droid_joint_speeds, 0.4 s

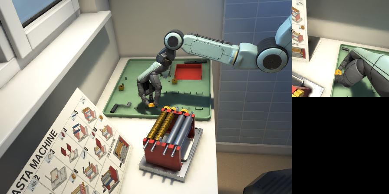R joints -39 26 79 16 -77 16, 513 475 78, -39 22 -90, 82 53 -23, 8, tips 20 38 148, 21 76 150, 8 54 76, -13 52 67. Torso joints 689. Base. Camera -211 913 720, 70 -40 -59, -56 -82 -11

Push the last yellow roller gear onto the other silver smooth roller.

[0.18, -0.28, 0.34, 0.50, -0.29, 0.75, 1.00, 0.000, 0.000, 0.000, 0.000, 0.000, 0.000, 0.000, 0.000, 0.000, 0.000, 0.000, 0.000, 0.000, 0.000, 0.000, 0.000]
